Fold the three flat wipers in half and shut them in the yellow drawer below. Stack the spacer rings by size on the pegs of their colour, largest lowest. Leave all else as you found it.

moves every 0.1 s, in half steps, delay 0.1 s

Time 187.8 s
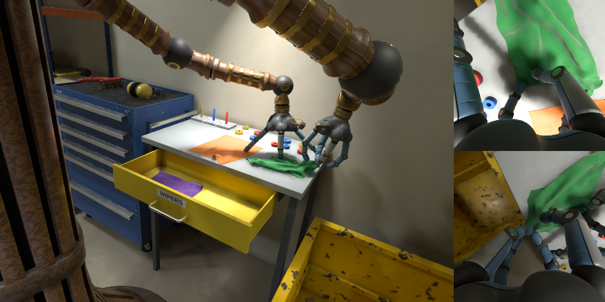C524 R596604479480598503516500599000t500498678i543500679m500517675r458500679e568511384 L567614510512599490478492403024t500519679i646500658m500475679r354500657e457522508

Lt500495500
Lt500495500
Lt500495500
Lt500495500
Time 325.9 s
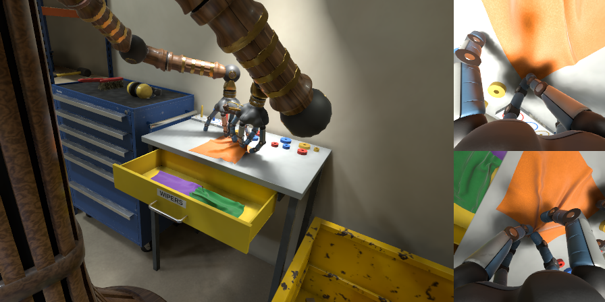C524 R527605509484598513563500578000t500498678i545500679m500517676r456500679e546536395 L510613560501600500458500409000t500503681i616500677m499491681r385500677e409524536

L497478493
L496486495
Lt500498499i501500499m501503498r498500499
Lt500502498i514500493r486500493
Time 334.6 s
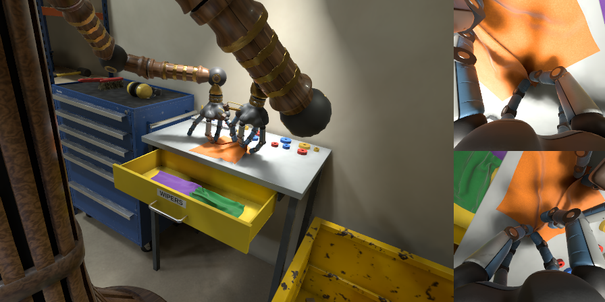C524 R527605509484598513563500578000t500498678i545500679m500517676r456500679e546536395 L496615539502600499458500409007t500515676i632500668m500488676r369500668e391534532

L498492496504502498500i506500495r493500495
L498494496i510500491m500495501r490500492
Lt500504501m500493501
Lt500504500i506500495
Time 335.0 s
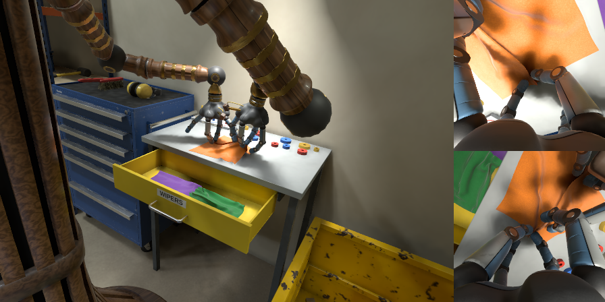C524 R527605509484598513563500578000t500498678i545500679m500517676r456500679e546536395 L495614539503600501457503410016t500518679i642500660m500483678r357500660e389534532

hold
hold
L498496496t500502500m500497500
L498496496501500498500t500508501m500492500
L496496495503500499500t500511501m500488500
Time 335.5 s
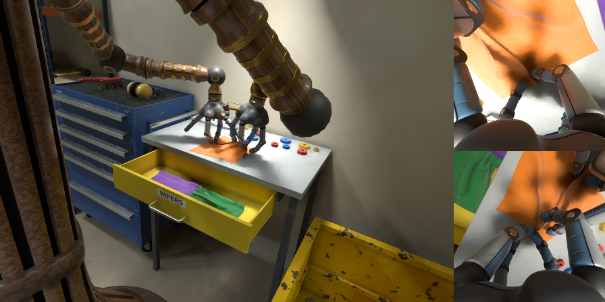C524 R527605509484598513563500578000t500498678i545500679m500517676r456500679e546536395 L495614539503600501457502410025t500522679i646500657m500478679r354500658e389534532

L497494493503500499500t500509500
L498492492504500498500
L496494492m500498500
L496498492503500499500
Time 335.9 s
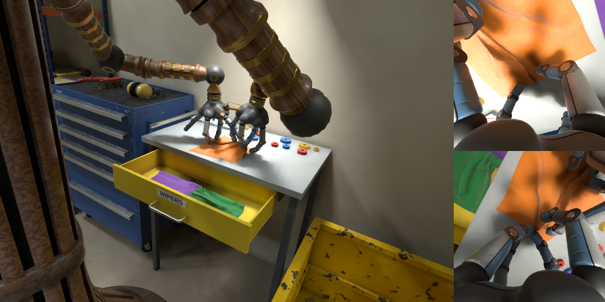C524 R527605509484598513563500578000t500498678i545500679m500517676r456500679e546536395 L495613538504600503457505410047t500533679i646500657m500467679r354500658e388534532

L496498492
L496498492
L497500493
L498500496
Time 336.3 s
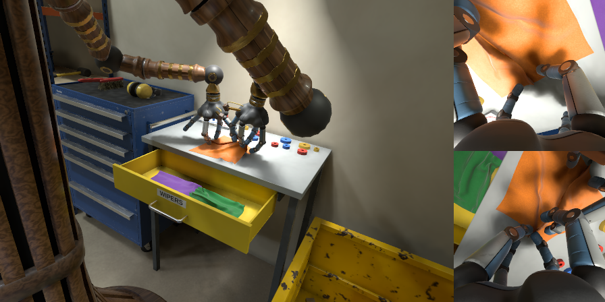C524 R527605509484598513563500578000t500498678i545500679m500517676r456500679e546536395 L494613537505600505457506410048t500534679i646500657m500466679r354500658e387535532

hold
hold
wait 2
L499502497
L499504497
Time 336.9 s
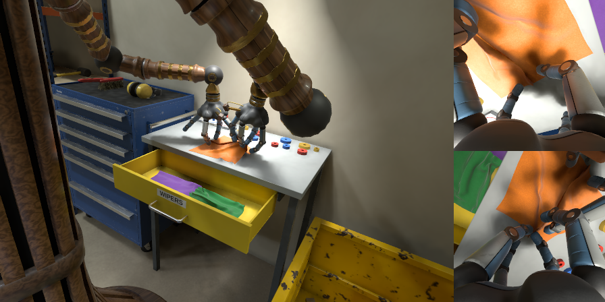C524 R527605509484598513563500578000t500498678i545500679m500517676r456500679e546536395 L494613537505600504457506410048t500534679i646500657m500466679r354500658e387535532

L499504497
hold
L499502497
hold
L500502500
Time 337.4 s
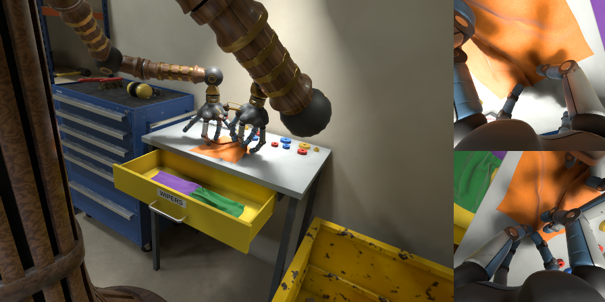C524 R527605509484598513563500578000t500498678i545500679m500517676r456500679e546536395 L494614537504600504457506410047t500533678i646500657m500466679r354500658e387535531

hold
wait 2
Lt500501501
hold
hold
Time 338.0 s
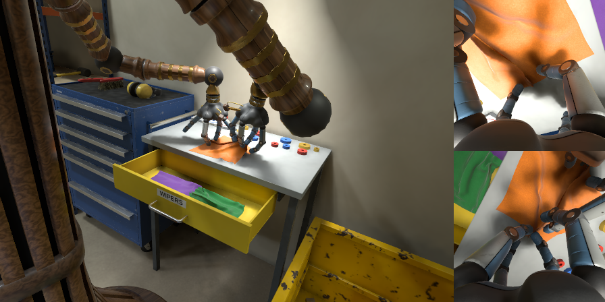C524 R527605509484598513563500578000t500498678i545500679m500517676r456500679e546536395 L494614537504600504457505410048t500534679i646500657m500466679r354500658e387535531

L499502497
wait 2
Lt500495500m500505500
L502500501
L502502504t500499500m500505500
L502502504t500499499m500502499
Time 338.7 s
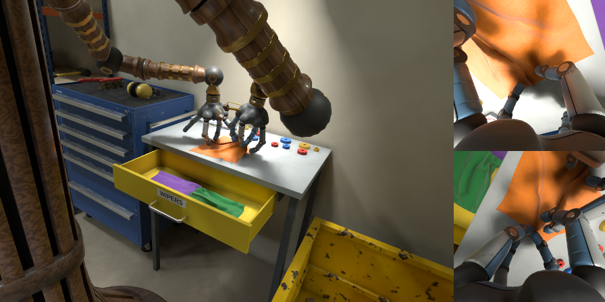C524 R527605509484598513563500578000t500498678i545500679m500517676r456500679e546536395 L494614537504600504457505410040t500530679i646500657m500470679r354500658e387535531

L502500504t500493497i497500503m500508496r502500502
L504500505t500486494i493500506m500517491r507500506
L505500503t500500501i501500500m500500501r500500499
L503498502t500504502i502500498m500496503r498500498
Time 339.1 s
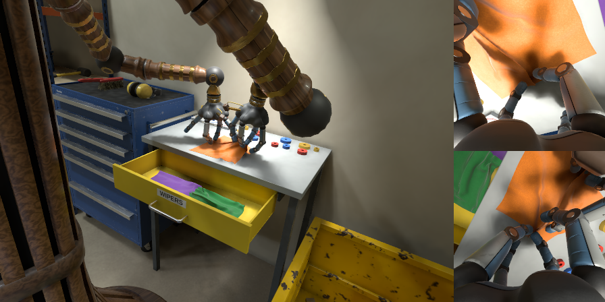C524 R527605509484598513563500578000t500498678i545500679m500517676r456500679e546536395 L495614538504600504457506410020t500521675i642500661m500482673r358500661e388535531

L503498502t500497499i499500501m500504499r501500500
L503500502t500501502i502500499m500497502r498500498
L502502501t500499500i501500500m500502499r499500500
L500502500t500495498i495500504m500508496r503500503
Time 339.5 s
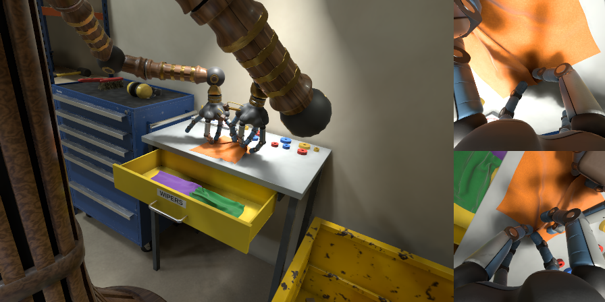C524 R527605509484598513563500578000t500498678i545500679m500517676r456500679e546536395 L496614539504600504457506410025t500523677i644500659m500479677r357500659e389535532

Lt500503502i501500499m500496502r499500499
Lt500504503i503500497
Lt500506504i508500493
Lt500506504i505500496
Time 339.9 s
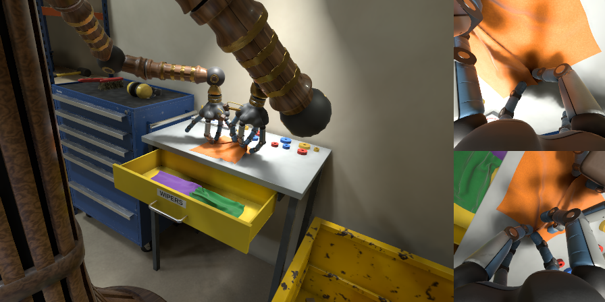C524 R527605509484598513563500578000t500498678i545500679m500517676r456500679e546536395 L496614540504600504457506410027t500522677i642500661m500476678r355500658e389535532

Lt500507503
Lt500507503
L499504497t500508503
L499498497500498500500t500508504
L499500494497496501500t500508504
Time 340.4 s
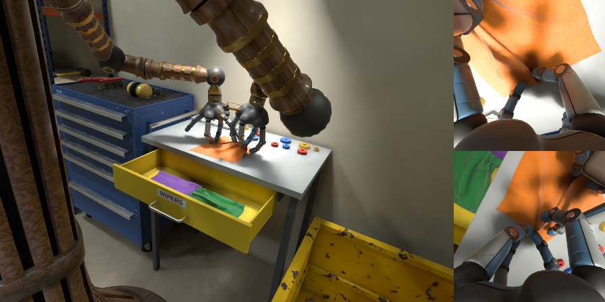C524 R527605509484598513563500578000t500498678i545500679m500517676r456500679e546536395 L496614540504600504457506410029t500523678i646500657m500474679r355500657e389534532

L500500493497492501500t500507503
L501498491496490502500
L501498491493488503500
L499500494492488504500
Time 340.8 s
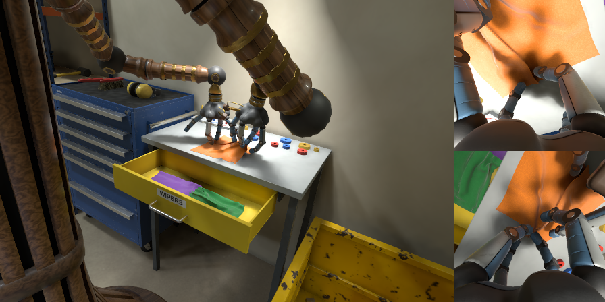C524 R527605509484598513563500578000t500498678i545500679m500517676r456500679e546536395 L496614539503600502462503408034t500528680i646500657m500474679r354500657e390535531

L499500494494490506500
L499500494495492504500t500501500
L499498497497494501500t500500499
L499498497t500499499
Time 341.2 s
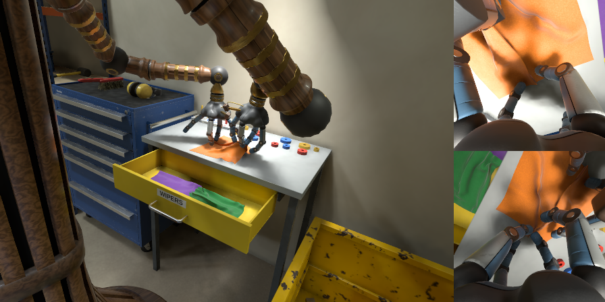C524 R527605509484598513563500578000t500498678i545500679m500517676r456500679e546536395 L496614539500600497469497405036t500530681i646500657m500474679r354500657e392536531

Lt500497499
Lt500496499
hold
L499500497
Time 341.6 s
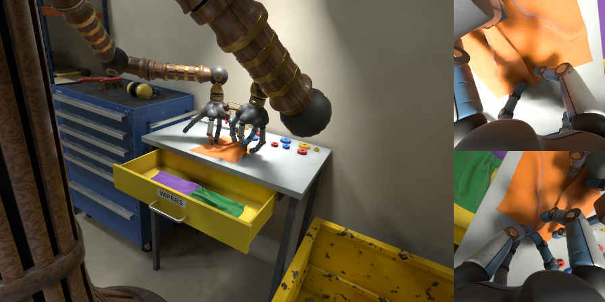C524 R527605509484598513563500578000t500498678i545500679m500517676r456500679e546536395 L496614538500600497470497405033t500527679i646500657m500474679r354500657e392536530

L499502497
L499504497
hold
L498506496
hold
L498504496499500502500
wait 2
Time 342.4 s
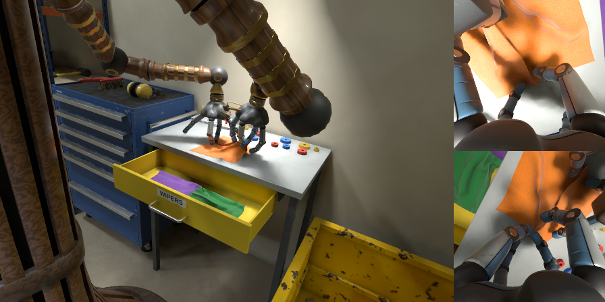C524 R527605509484598513563500578000t500498678i545500679m500517676r456500679e546536395 L496614539500600497470497404031t500526679i646500657m500475678r354500657e392536530

L498502496m500498502
L497502493
L496502492
L495504489
L493504488
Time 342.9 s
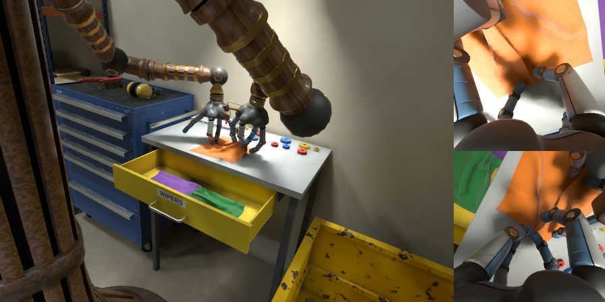C524 R527605509484598513563500578000t500498678i545500679m500517676r456500679e546536395 L496614538500600497471497404033t500526679i646500657m501473679r354500657e392536530

L493504488
L494504487m499502500
L493504486m498504499
L493506486
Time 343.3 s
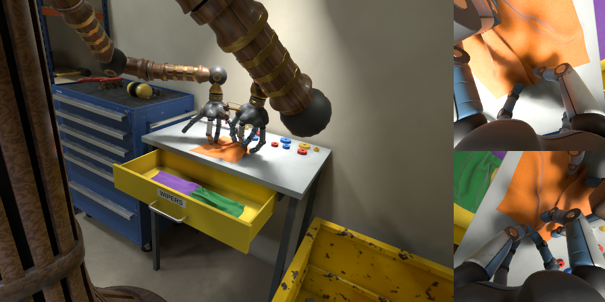C524 R527605509484598513563500578000t500498678i545500679m500517676r456500679e546536395 L495614537501600498471498404037t500526679i646500657m502469681r354500657e391537530

L494504487m497507498
L495504489m497508498
Lm497508497
hold
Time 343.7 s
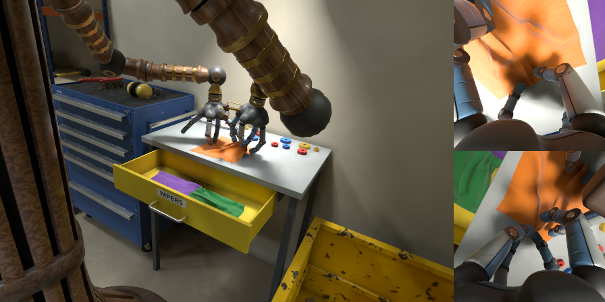C524 R527605509484598513563500578000t500498678i545500679m500517676r456500679e546536395 L494614536500600497470498405033t500526679i646500657m500473680r354500657e390537529

hold
hold
hold
Lt500495500m501504501
L498500496
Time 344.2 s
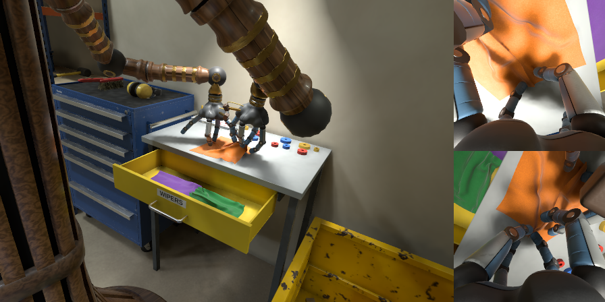C524 R527605509484598513563500578000t500498678i545500679m500517676r456500679e546536395 L494614535500600497470497405029t500526679i646500657m499477678r354500657e390537529

L498502496501500498500t500495500
Lt500494500m501500500
L497504493500500500500t500495500
L497504493502500501500t500494500
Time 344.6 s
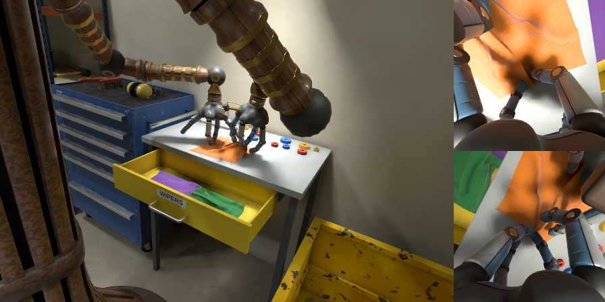C524 R527605509484598513563500578000t500498678i545500679m500517676r456500679e546536395 L494614536501600498471498404020t500518679i646500657m500479679r354500657e389538529

L497504493t500494500
L497506493501500498500t500494500
L497506493t500494500
L499504494t500494496i499500501m500509496r500500501
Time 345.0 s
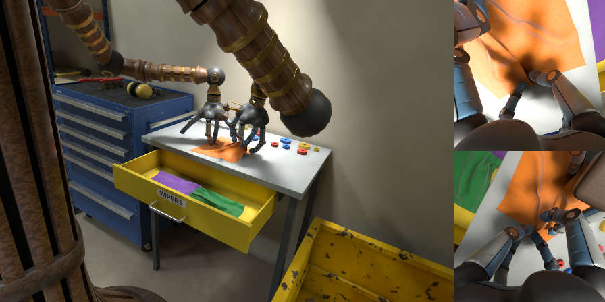C524 R527605509484598513563500578000t500498678i545500679m500517676r456500679e546536395 L494614535501600499471500404016t500513680i646500657m500477679r354500657e389538529

Lt500485491i495500504m500524488r504500504
L499504497t500479485i493500506m500534479r508500506
Lt500481486i492500506m500530479r508500506
Li492500506r508500506
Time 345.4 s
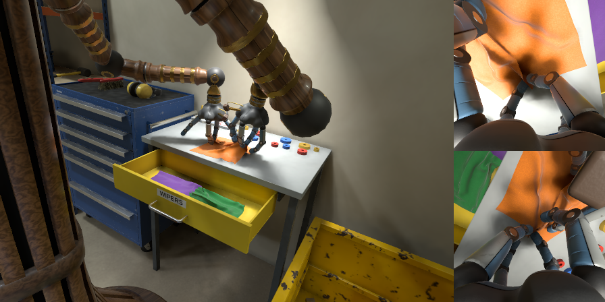C524 R527605509484598513563500578000t500498678i545500679m500517676r456500679e546536395 L494615535501600499471499404000t500505676i641500662m500486676r360500662e389538528

L499500497i492500506r508500506
Li492500505r508500505
L499500497i492500505r508500505
Li492500505r508500505
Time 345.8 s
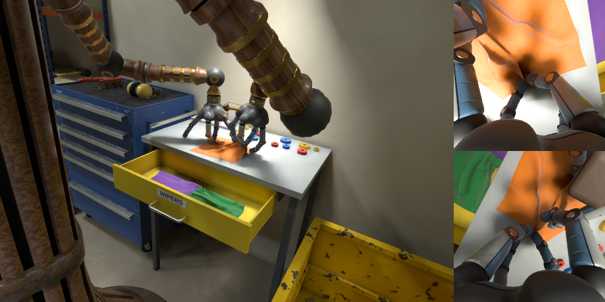C524 R527605509484598513563500578000t500498678i545500679m500517676r456500679e546536395 L494615535501600499471499404000t500505676i631500669m500486676r370500669e388539528

Li492500505r508500505
Li491500505r509500505
Li493500504r508500504
Li495500502r506500503
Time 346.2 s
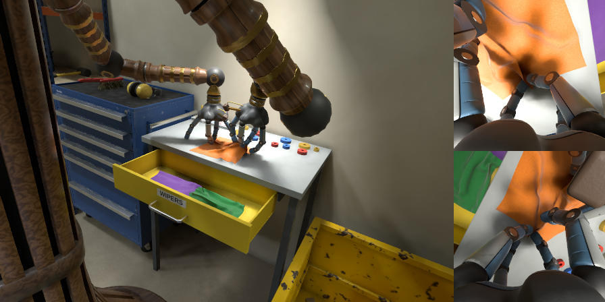C524 R527605509484598513563500578000t500498678i545500679m500517676r456500679e546536395 L494615535502600499471499404000t500505676i621500675m500486676r380500675e388539528

Li496500502
R499498497 L499498497r502500501
R499496497 L499494497i498500501
R498496496 L499490497
R498496496 L498484499501500498500
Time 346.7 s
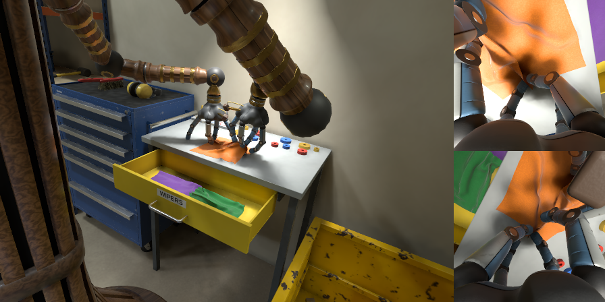C524 R527604509484598513563500578000t500498678i545500679m500517676r456500679e546536395 L494615534501600499471499404000t500505676i617500677m500486676r384500677e388539528

R499496494500498500500 L498482499
R498494496 L498482499499500497500
R499494497500498500500 L498482499498500496500
R499496497 L497482501498500496500
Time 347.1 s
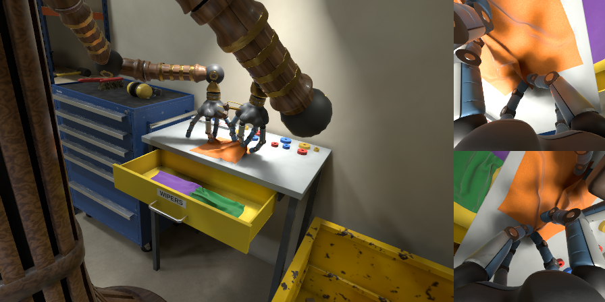C524 R527604508484598513562500578000t500498678i545500679m500517676r456500679e547536395 L494611535503600499471500404000t500505676i616500677m500486676r384500677e387538529

R499496497500498500500 L497482501499500497500
R498496496 L498482499501500496500
R498496496501498498500 L498482499
R498496496499498497500 L498484499499500497500
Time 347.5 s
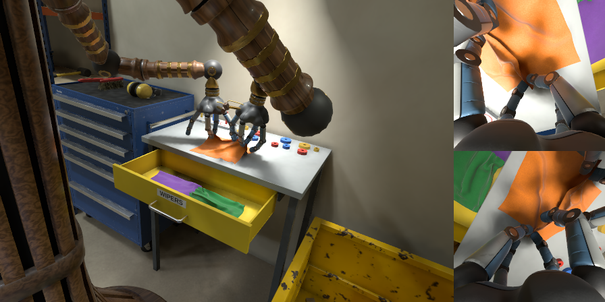C524 R527603508484598512561500579000t500498678i545500679m500517676r456500679e547536395 L493608535506600498470500404000t500505676i616500677m500486676r384500677e385538529

R499496497498498499500 L498482499498500496500
R499496497500498500500 L498482499498500496500e494492506
R499496497500498500500 L498486499499500497500
R499496497500498500500 L498488499499500497500
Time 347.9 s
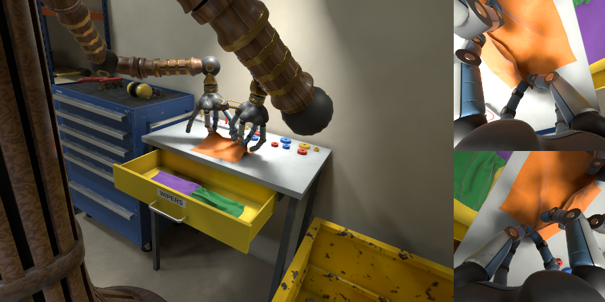C524 R527603508485598512560500580000t500498678i545500679m500517676r456500679e547535395 L493604535509600497470500404000t500505676i616500677m500486676r384500677e383538529

L498492499
hold
hold
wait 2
Li499500499r502500500
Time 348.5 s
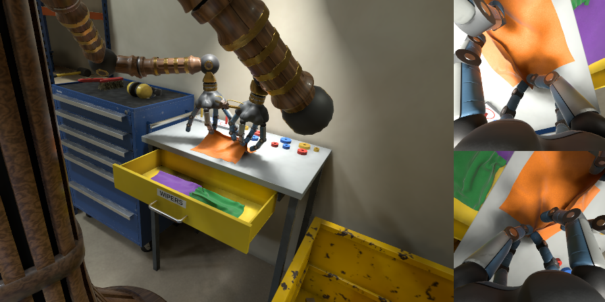C524 R527602508485598511559500580000t500498678i545500679m500517676r456500679e547535395 L493603535510599497470500404000t500505676i616500677m500486676r384500677e382537529

Li489500504r509500503
Li485500505r515500506
Li485500505r515500505
Li485500504r515500504
Li484500504r516500504
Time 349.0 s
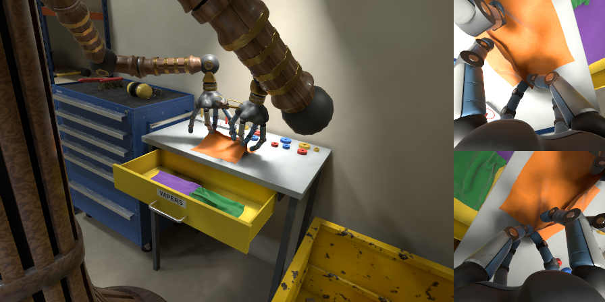C524 R527602508485598511559500580000t500498678i545500679m500517676r456500679e547535395 L493603535510599497470500404000t500505676i600500682m500486676r400500683e382537529

Li484500503r516500503
Li484500502r516500502
Li484500502r516500502
Li484500501r516500501
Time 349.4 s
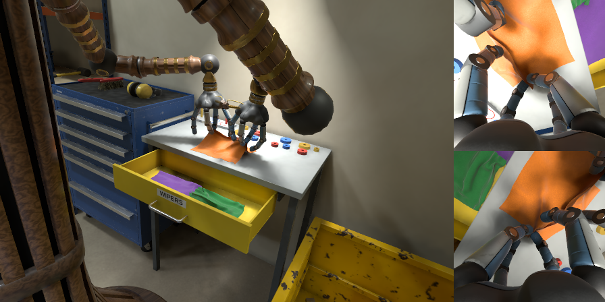C524 R527602508485598511559500580000t500498678i545500679m500517676r456500679e547535395 L493603535510599497470500404000t500506677i581500686m500486676r419500686e382537529

Li484500500r516500500
Li487500499m500527480r513500500
Li490500499r510500499
Li492500499r507500499
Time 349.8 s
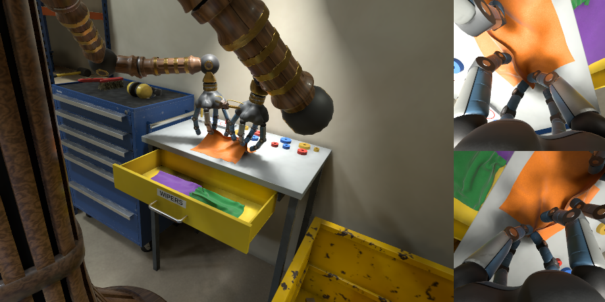C524 R527602508485598511559500580000t500498678i545500679m500517676r456500679e547535395 L493603535510599497470500404000t500506677i562500686m500487675r437500687e382537529

R499492497 L499490497i493500498r505500498
R499480497500498500500 L498478496501502498500r504500498
R499464497500496500500 L496464495499502497500i496500498r504500498
R498452499500496500500 L496452495498502496500i496500498r505500498
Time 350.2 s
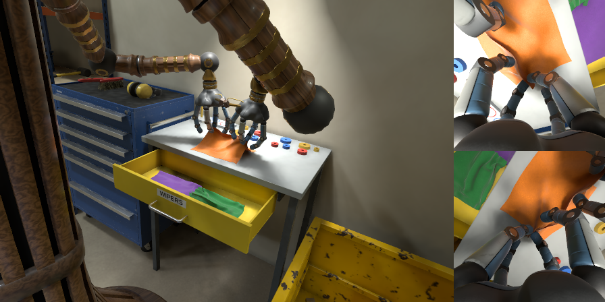C524 R527599508485598511559500581000t500498678i545500679m500517676r456500679e548535396 L493600535511599497470500405000t500506677i554500684m500487675r444500684e382537530

R498444499500496500500 L496444492498504496500i496500498r505500498e497484515
R497442498500494500500 L492444490499504497500i496500498r505500498e496482517
R493446496500494500500e517474511 L489446488499502497500i496500498r505500498e494486513
R490448493500496500500e515476510 L485446486i496500498r504500498e493488510
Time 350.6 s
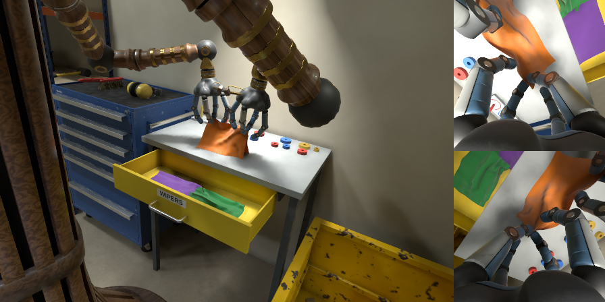C524 R526588508484598511555500583000t500498678i545500679m500517676r456500679e551531397 L492588534514599496468501405000t500506677i549500681m500487675r450500682e379534532

R484454487500496500500 L480454482498502499500i496500498r504500498e491490506
R477466480 L475466476r503500498e484498502
R470480473 L468478469500502500500e477504495
R464490464 L463490461e472510489
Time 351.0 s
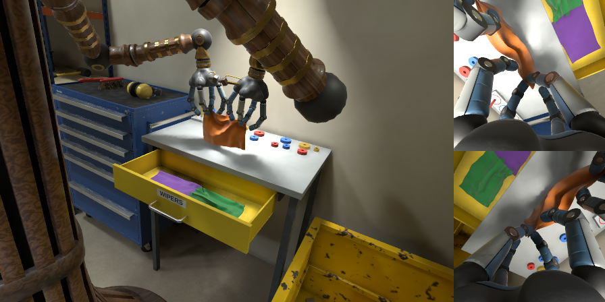C524 R522579505485598511554499584000t500498678i545500679m500517676r456500679e553528397 L487579530515599495467501406000t500506677i545500679m500486676r455500679e375533533

R459496461 L460496459500502500500e469514485
R457498460502500501500 L458498458e468514484
R459498461 L458498458502500501500e468512484
R460498459501498498500 L460498459e468512484
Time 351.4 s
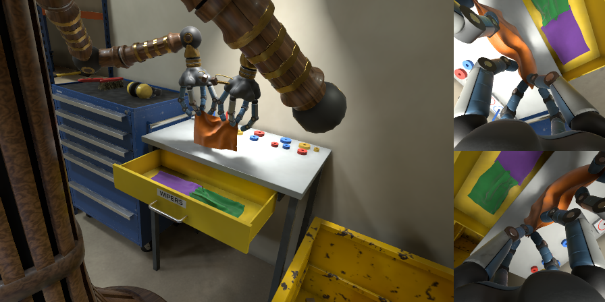C524 R514578498484598512554498584000t500498678i545500679m500517676r456500679e552532391 L479578522516599496466501406000t500505676i545500679m500486676r455500679e367536529

R459500461 L459498461500500500500e468508486
R459498461500500500500 L459496461500502500500e462482506
R459498461 L457498460e462472514
R459498461500500500500 L458498458e464486500
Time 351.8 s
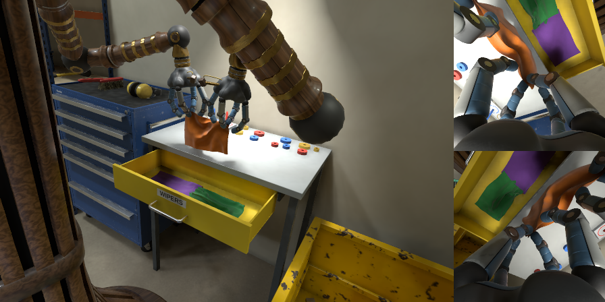C524 R504578489485598513554497584000t500498678i545500679m500517676r456500679e550536386 L469578513516599497465503406000t500505676i545500679m500486676r455500679e359536527

R460502462 L458500458500500500500e466500487
R459508464501500498500 L459504461
R459514464 L460512462502500501500
R461520465 L462518463
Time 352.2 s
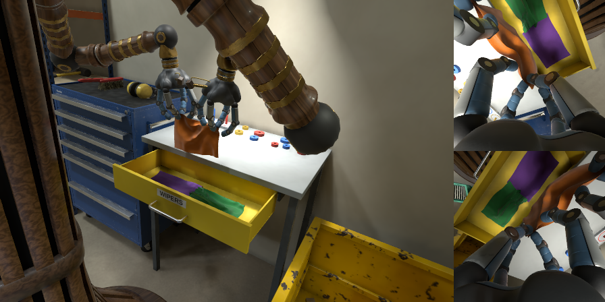C524 R495579481486598514554495584000t500498678i545500679m500517676r456500679e547541381 L460579505517599498465504406000t500505676i545500679m500486676r455500679e349535524

R463524466500498500500 L461522465501502498500
R464524467 L460524466
R463524466503500499500e487516477 L460524466502500501500
R463524466e489514476 L461524468502500501500
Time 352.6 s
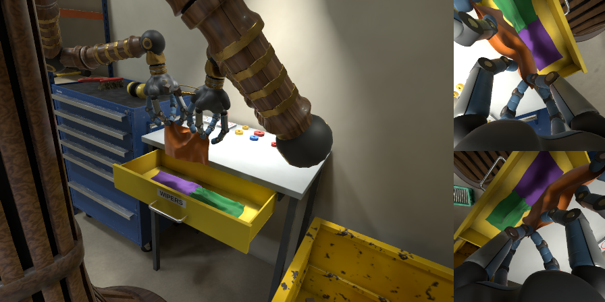C524 R488584475486598514553495585000t500498678i545500679m500517676r456500679e543546376 L452584498518598499465505407000t500505676i545500679m500486676r455500679e340535519

R464526467501500498500 L463526466501500498500
R465528470 L464528467
R471534471 L470534469
R479540474501500498500 L477540473502500501500
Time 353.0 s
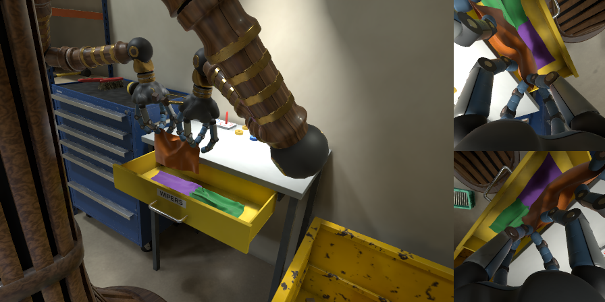C524 R479591468488598516553493584000t500498678i545500679m500517676r456500679e540549371 L443591491519598500465507407000t500505676i545500679m500486676r455500679e330534514

R485546476 L482546476e484494492
R485548478502500501500 L485548478501500498500e492476516
R487548480 L487548480e496474524
R487548480 L485548478
